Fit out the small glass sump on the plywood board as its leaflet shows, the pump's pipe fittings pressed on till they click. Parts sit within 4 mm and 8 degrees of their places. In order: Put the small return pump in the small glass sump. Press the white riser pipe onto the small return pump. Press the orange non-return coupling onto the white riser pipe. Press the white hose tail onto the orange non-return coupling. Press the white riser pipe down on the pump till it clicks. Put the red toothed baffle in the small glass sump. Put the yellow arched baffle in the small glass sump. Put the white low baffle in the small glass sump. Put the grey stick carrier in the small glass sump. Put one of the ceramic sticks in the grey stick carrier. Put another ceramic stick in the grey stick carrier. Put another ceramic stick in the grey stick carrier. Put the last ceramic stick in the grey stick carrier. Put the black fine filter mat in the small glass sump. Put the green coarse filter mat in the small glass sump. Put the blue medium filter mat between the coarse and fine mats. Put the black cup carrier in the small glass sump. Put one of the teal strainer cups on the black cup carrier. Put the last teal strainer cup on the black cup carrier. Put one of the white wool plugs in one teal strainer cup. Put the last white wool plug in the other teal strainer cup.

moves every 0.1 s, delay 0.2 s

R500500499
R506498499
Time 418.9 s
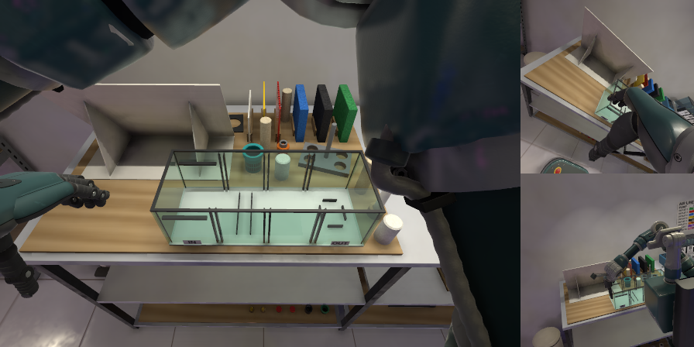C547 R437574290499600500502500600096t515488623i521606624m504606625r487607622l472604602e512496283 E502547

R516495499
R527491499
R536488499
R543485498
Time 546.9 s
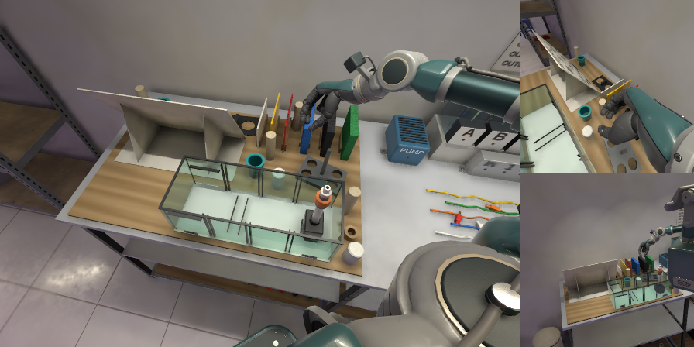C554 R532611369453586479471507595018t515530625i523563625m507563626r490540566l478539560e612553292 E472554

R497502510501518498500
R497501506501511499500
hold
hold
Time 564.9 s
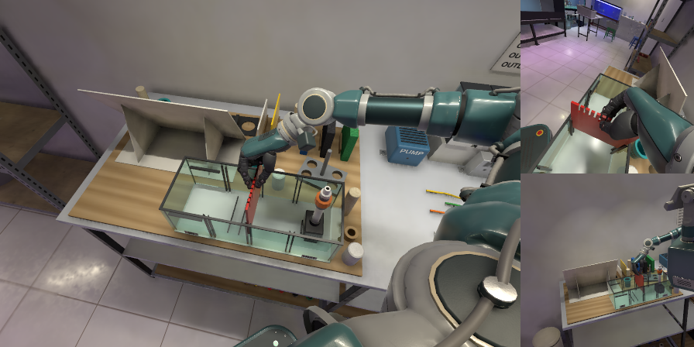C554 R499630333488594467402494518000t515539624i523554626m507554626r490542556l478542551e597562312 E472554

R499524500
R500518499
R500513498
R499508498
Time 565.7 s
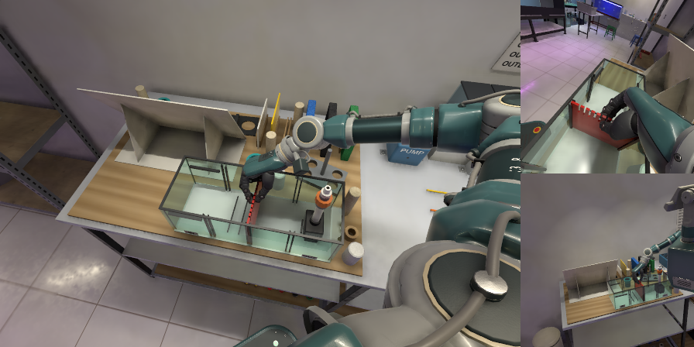C554 R498644333488594468402494518000t515539624i523554626m507554626r490542556l478542551e594566314 E472554

hold
R500500499t500507498i500497499m499496498
Rt499500500i500499500m500499500
Rt500499500i500501500m500501500
Rt500499500i499502500m500502500
Rt500498500i500503500m500502500
Rt500498500i500503500m500503500
Rt500495500i500505500m500506500r500500503l501498502
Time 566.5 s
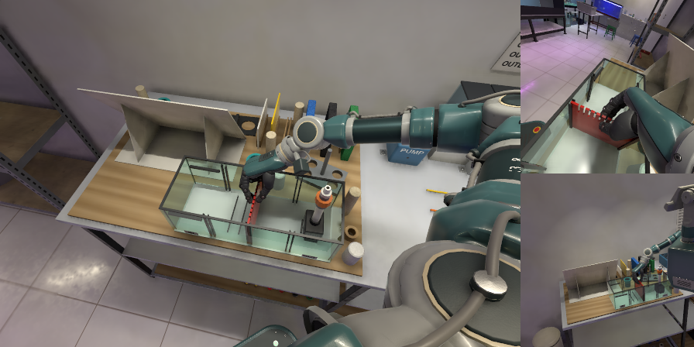C554 R499644334488594468402494518005t515536625i523557626m507556626r490542556l478542551e594566314 E472554

Rr500499504l500499503
R499499498i500503500r500497504l501498506
Rr500499505l500500504
Rr500499504l500500502
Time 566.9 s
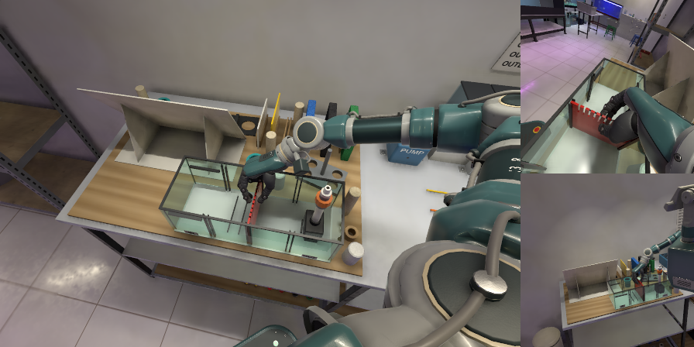C554 R499644334488594468402494518015t515532625i523562626m507562626r490541560l478540555e594566314 E472554

Rr500501503l500500502
Rr500500502
Rr500500502
Rl500500501
hold
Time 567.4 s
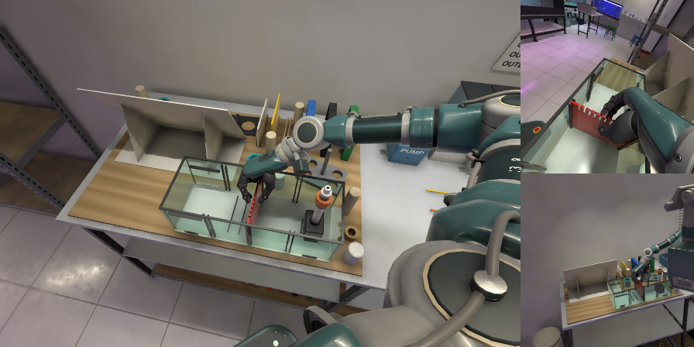C554 R499644334488594468402494518016t515532625i523562626m507562626r490540566l478540559e594566314 E472554

hold
R500490498l501499501
R500479499
R500469502502500500500
R501465508504501499500t500499500i500501500m500501500
R504467521506501498500
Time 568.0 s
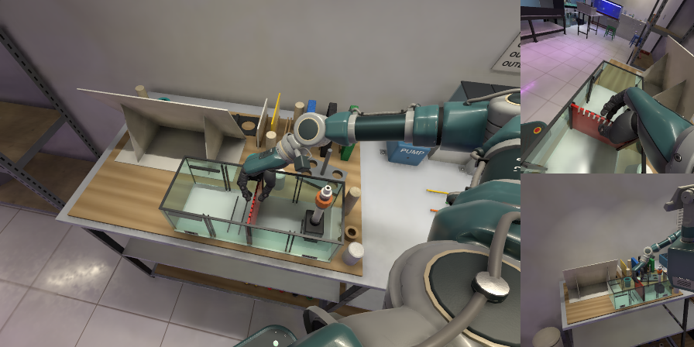C554 R499638334488594468402494518016t515532625i523562626m507562626r490540566l479539560e596563313 E472554

R506474534508500498500
R507484543510500497500
R508492547511500497500e493495508
R508497548511501497500
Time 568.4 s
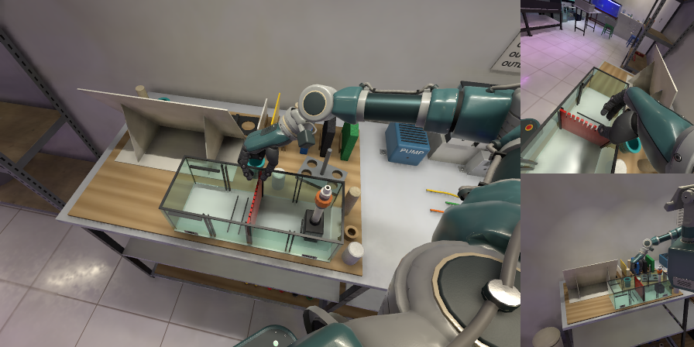C554 R501626345490597478402494519018t515531625i523563626m507563626r490540566l479539560e596560313 E472554

R509499547512501497500
R509500547513501496500
R509499547513501496500
R508499547513501496500
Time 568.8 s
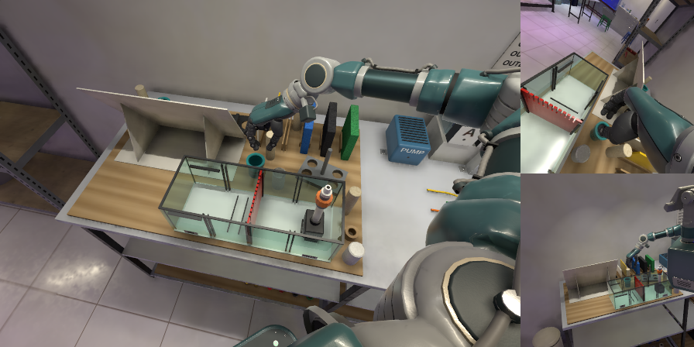C554 R505625366495600494402496519018t515531625i523563626m507563626r490540566l479539560e592559317 E472554

R508499547514501497500
R508500547513501497500
R509500547512501496500e483502511
R509500547512501496500e480502513
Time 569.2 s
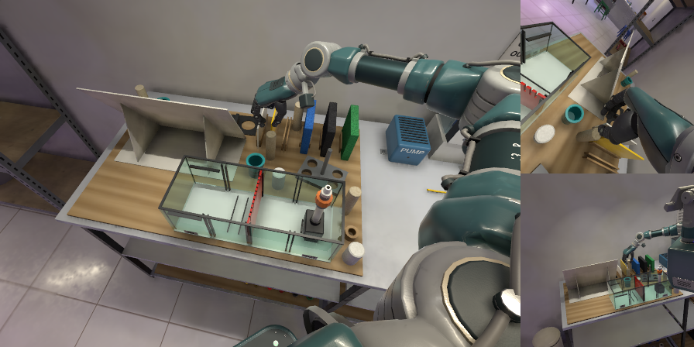C554 R509625388500599512402497520018t515531625i523563626m507563626r490540566l479539560e586561321 E472554

R508502547511500497500e478504512
R507508541510500498500
R506513533508501498500
R504517519505501498500
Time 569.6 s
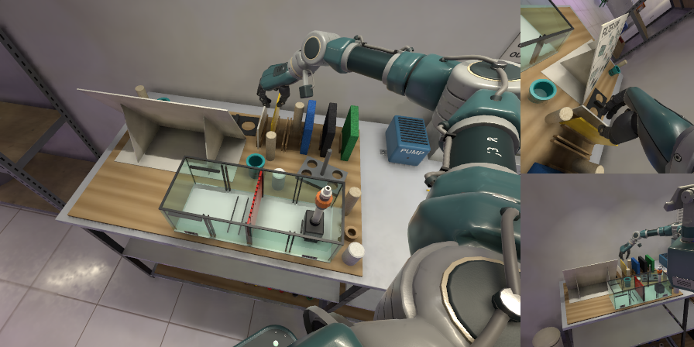C554 R513626409504596527402499520018t515531625i523563626m507563626r490540566l479539560e577563327 E472554

R501518509504500499500
R500515502
R500509499
R499504498
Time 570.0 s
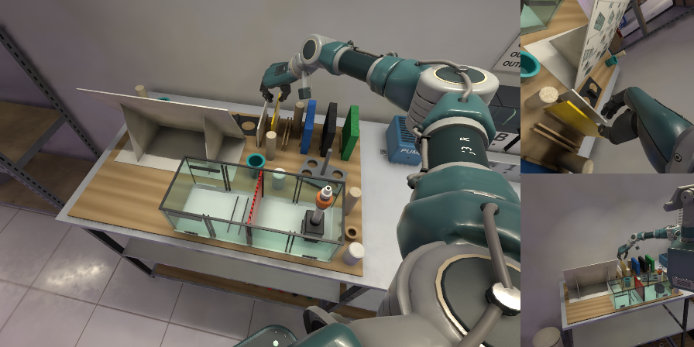C555 R515634417506594533402499520018t515531625i523563626m507563626r490540566l479539560e572567328 E472554

hold
hold
hold
hold
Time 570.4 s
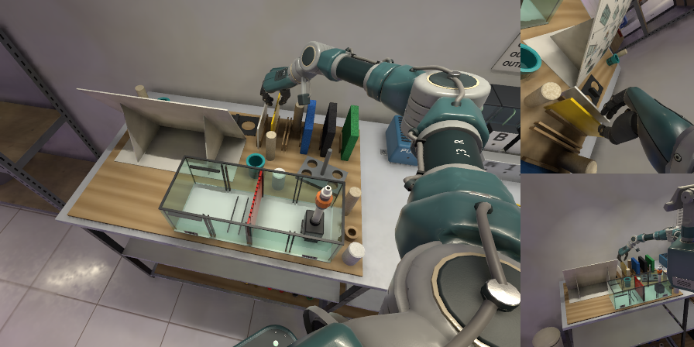C555 R515636417506594534402499520018t515531625i523563626m507563626r490540566l479539560e572568328 E472554

R500499498
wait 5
R500505497
R500512497500500499500
R500519497
R500522498
R500521498
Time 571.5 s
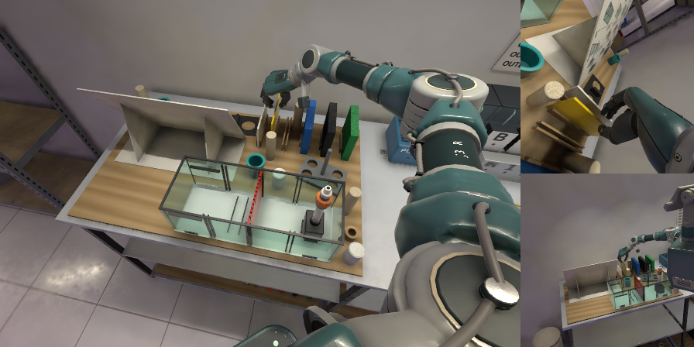C555 R515639417507594534402500520018t515531625i523563626m507563626r490540566l479539560e571570328 E472554

R500516498
R500510498
R500506498
R499502498
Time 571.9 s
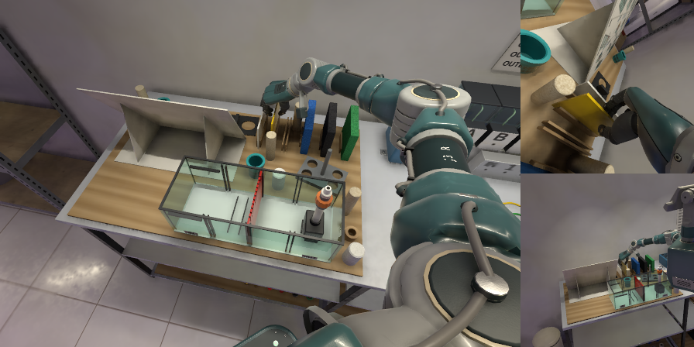C555 R515648416507594534402500520018t515531625i523563626m507563626r490540566l479539560e569575328 E472554

hold
hold
Rt500506500i500494500m500494500
hold
Rt500506499i500493499m500493499
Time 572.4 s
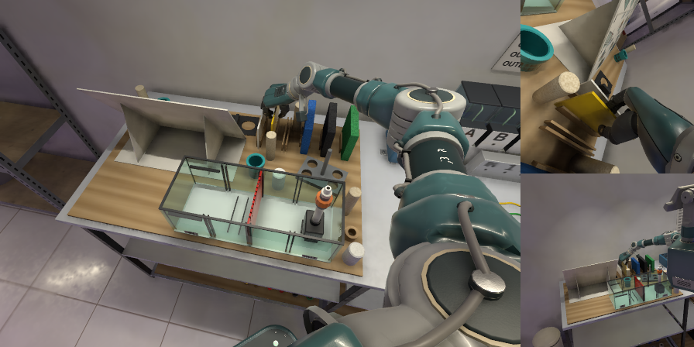C555 R515649416507594534402500520017t515531625i523563626m507563626r490540566l479539560e568575328 E472554

Rt500506499i500493499m500493499
Rt500504500m500494500
Rt500499500i500499500m500499500
Rt501506498i499499499m499498498r500500499l500500499
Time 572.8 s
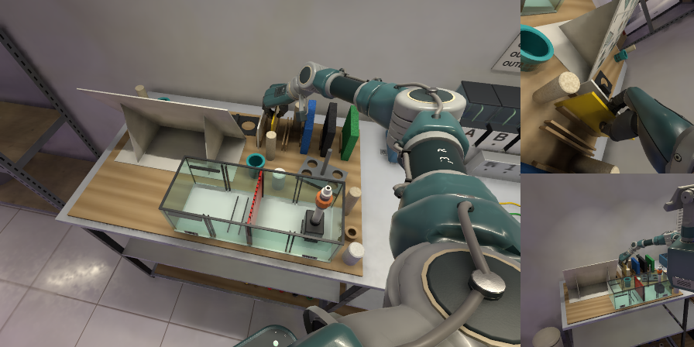C555 R515649416507594534402500520003t515537624i524554625m507554626r490540566l479539560e568575328 E472554

Rt501512495i499497498m499496496r500500497l500500497
Rt501515495i499495498m499494497l501500497
Rt501513495m500494497r500500497
Ri499494498m500493497r500500497l501501497
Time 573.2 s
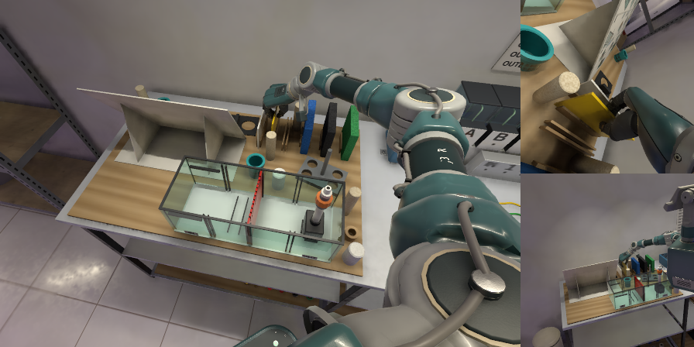C555 R515649416507594534402500520001t515538624i523554625m506554625r490540564l479539558e568575328 E472554

Rt501512496
Rr500500497l500500498
Rr500501497l500500498
hold
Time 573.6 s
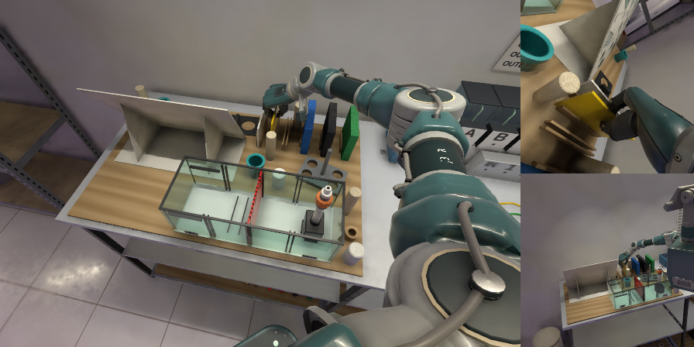C555 R515649416507594534402500520000t515539624i524554625m507554625r490540560l479540554e568575328 E472554

hold
Rr500501498l500501498
hold
R500497498
Rr499501499l500501499
R499498498
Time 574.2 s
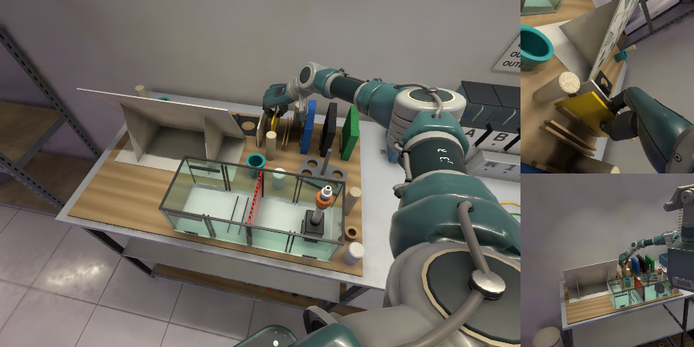C555 R515649416507594534402500520000t515539624i524554625m507554625r491541557l479541551e568575328 E472554

hold
R499498498
R500492498
R500484498
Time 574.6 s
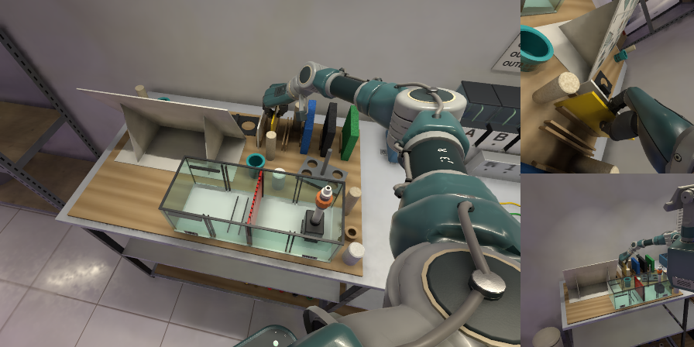C555 R515649416507594534402500520000t515539624i524554625m507554625r490542556l478542551e568575328 E472554

R500475498e505485501
R500467498
R499457498
R499450497
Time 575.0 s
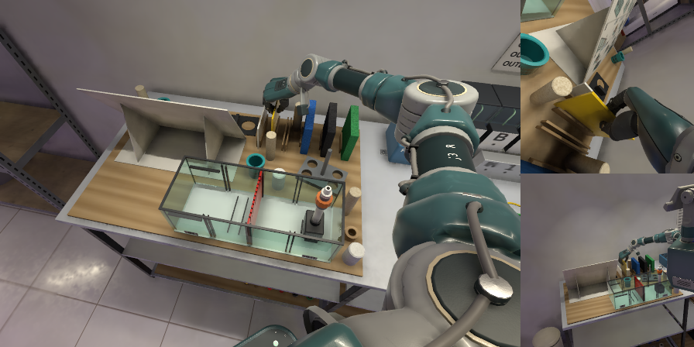C555 R515640416507594534402500520000t515539624i524554625m507554625r490542556l478542551e571569328 E472554

R499446497
R500448493
R501457479e519479492
R501468464499500500500
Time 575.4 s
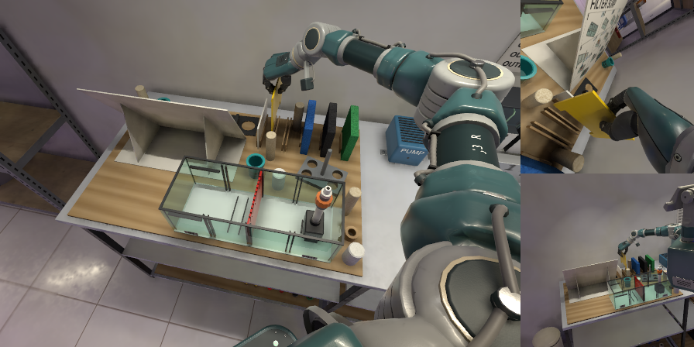C555 R515619415507594534402500520000t515539624i524554625m507554625r490542556l478542551e577561327 E472554

R500479453
R498487448498500500500
R494491447
R491493448498500500500
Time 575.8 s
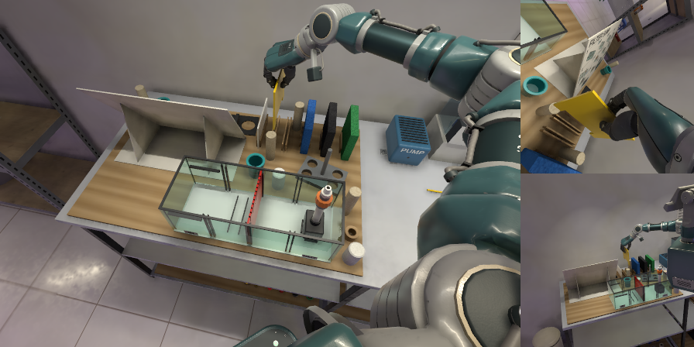C554 R515609398507594533402500520000t515539624i524554625m507554625r490542556l478542551e589555319 E472554

R486493448
R483492449498500500500
R479492451
R476492453498500500500
